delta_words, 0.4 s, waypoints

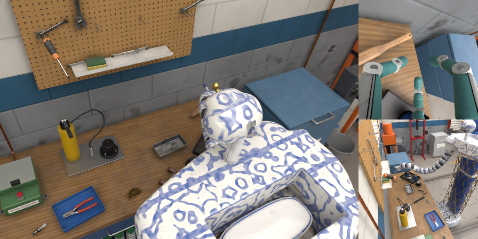R 339 1319 1528, 33 62 71, 94 -26 -22, 46, tips 0 -31 147, 27 15 147, -27 15 146. Camera 1487, 5 71 70, 100 -8 0

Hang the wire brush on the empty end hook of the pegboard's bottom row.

R down 51 tipaway 0 open 1t500500500i500500501m500500501
